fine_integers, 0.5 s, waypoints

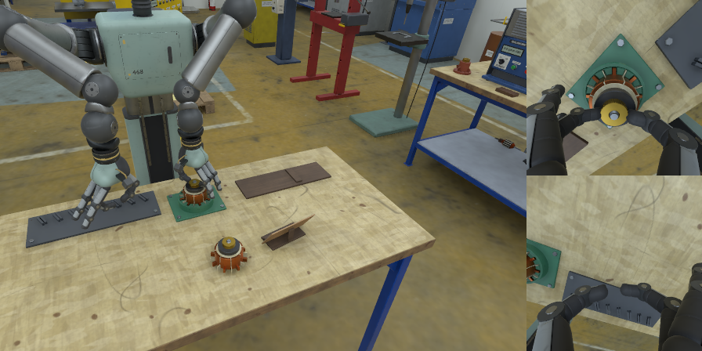R 604 -210 156, 0 0 -100, 44 -90 0, 15, tips 0 -17 129, 23 103 129, 0 15 130, -23 103 129. L 492 26 81, 0 0 -100, -76 -65 0, 31, tips 0 25 128, 23 -77 145, 0 -24 130, -23 -78 145. Base. Camera 1402 -196 771, -73 38 -57, 43 90 5
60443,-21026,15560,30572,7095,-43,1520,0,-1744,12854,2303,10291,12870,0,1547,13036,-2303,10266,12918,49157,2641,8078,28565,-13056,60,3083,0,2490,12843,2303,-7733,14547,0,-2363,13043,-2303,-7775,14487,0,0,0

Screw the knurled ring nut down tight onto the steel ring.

60468,-21029,15531,30561,7090,-51,1589,0,-1733,12859,2303,10282,12879,0,1557,13028,-2303,10267,12938,49169,2658,7996,31152,-3847,15,3704,0,2911,12849,2303,-7723,14554,0,-2703,13055,-2303,-7875,14454,9,17,4
